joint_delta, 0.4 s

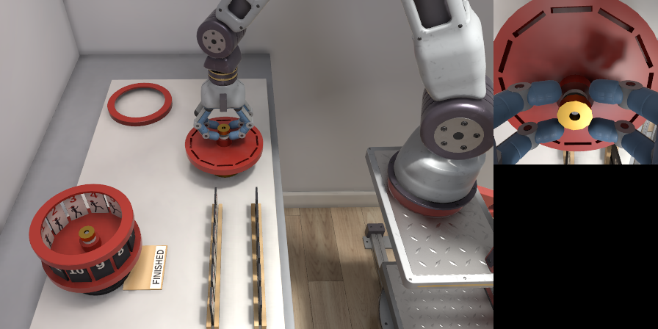R joints 19 23 123 2 33 158, 707 -143 124, 2 2 -100, -100 -1 -2, 21, tips 19 -18 131, 18 18 131, -18 18 130, -18 -18 131. Torso joints 411. Base. Camera 677 619 807, -2 -70 -72, -100 3 0

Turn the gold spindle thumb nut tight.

R495501495480509082501t500500500i500500500m500501500r500500500 B500500500
